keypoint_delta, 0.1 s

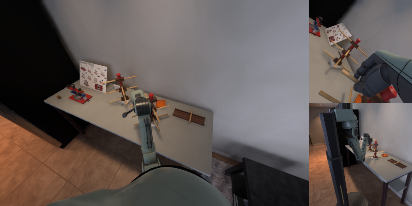R -117 521 506, -1 92 39, -33 -38 86, 8, tips 20 38 149, 32 65 151, 8 66 150, -13 52 67. Base. Head 23 46. Camera 798, 0 72 70, 100 0 0

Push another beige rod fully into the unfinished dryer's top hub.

R500501499506502499503498506t500500500i500501500m500500500r500500500 B500500500
